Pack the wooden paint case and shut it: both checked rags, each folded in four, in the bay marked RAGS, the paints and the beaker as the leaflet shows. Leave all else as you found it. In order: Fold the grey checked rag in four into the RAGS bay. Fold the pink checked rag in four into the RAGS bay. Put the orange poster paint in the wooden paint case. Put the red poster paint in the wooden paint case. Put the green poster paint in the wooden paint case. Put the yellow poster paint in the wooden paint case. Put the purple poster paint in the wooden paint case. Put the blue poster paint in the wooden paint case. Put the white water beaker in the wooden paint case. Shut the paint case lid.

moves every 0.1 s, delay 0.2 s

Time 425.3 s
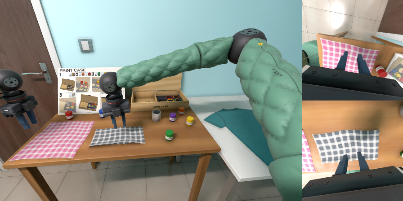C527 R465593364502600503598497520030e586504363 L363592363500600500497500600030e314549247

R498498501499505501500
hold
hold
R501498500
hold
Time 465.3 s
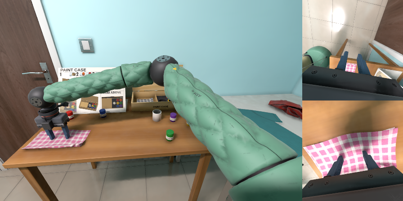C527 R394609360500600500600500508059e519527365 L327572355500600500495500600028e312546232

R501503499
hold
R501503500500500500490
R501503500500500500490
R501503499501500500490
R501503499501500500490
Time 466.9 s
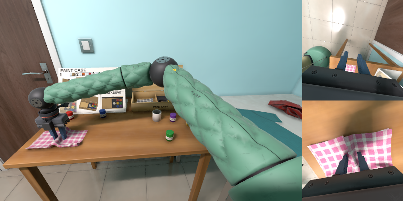C527 R394609360500600500600500508021e518528365 L326572355500600500495500600028e312546233

R501503499500500500490
R501503499500500500494
R502503499500500500494
R502503499500500500495
R501503499500500500495
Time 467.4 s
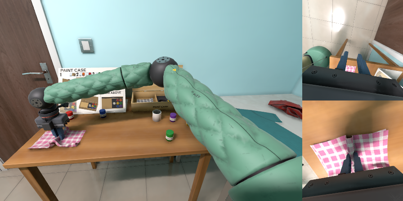C527 R394609360500600500600500508009e518528366 L326572355500600500495500600028e312546233

hold
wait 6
R501502499
R501497499
R501490499
R502485499
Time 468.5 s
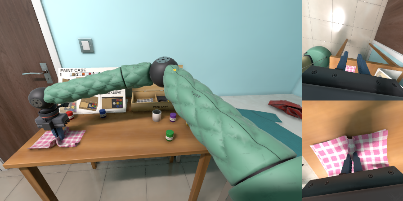C527 R394609360500600500600500508007e518528366 L326572355500600500495500600028e312546233

R502485499
R502490499
hold
hold
hold
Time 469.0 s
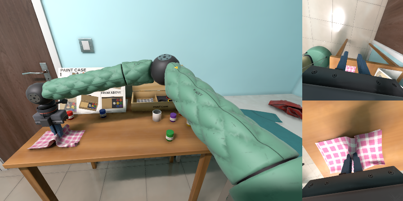C527 R394604360500600500600500508007e519526365 L327572355500600500495500600028e312546232

R500507500e492508499
R500514500e489511499
R500512500
R501506499
R502504499
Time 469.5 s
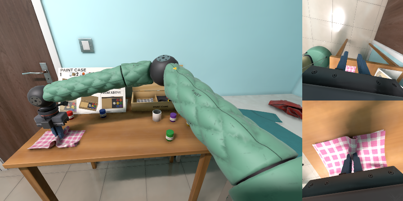C527 R394609360500600500600500508007e518527365 L326572355500600500495500600028e312546232

R501503499500500500540
R501504499500500499540
R501504499500500499540
R501504499500500500539
hold
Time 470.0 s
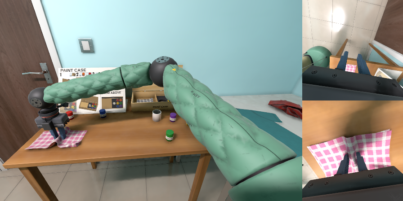C527 R393609360500600500600500508045e518528365 L326572355500600500495500600028e312546233

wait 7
R501503499
R500497499
R499492499
R498493498
R499498498
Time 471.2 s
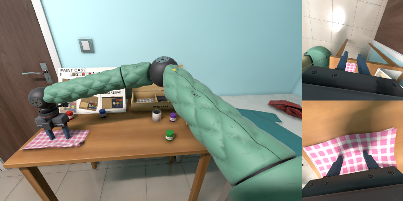C527 R393609360500600500600500508062e518527365 L326572355500600500495500600028e312546233

R500502499
R501503499
R501502499
R501502500
R501503499
